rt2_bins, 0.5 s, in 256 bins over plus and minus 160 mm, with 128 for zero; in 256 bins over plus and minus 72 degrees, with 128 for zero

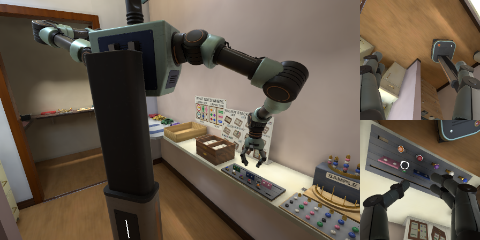R 252 -475 110, 0 3 -100, 20 98 3, 37, tips 0 -27 145, 12 27 147, -12 26 147. L 385 488 612, 0 0 -100, 0 -100 0, 126, tips 0 75 145, 12 -74 147, -12 -74 147. Base. Camera -590 -383 569, 91 31 -26, 31 -95 -5

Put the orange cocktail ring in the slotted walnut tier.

0 122 118 119 127 128 58 181 128 128 128 128 128 128 128 128 128 128 128 128 128 128 128 0 128 128 128 128 128 128 128 128 128 128 128 128
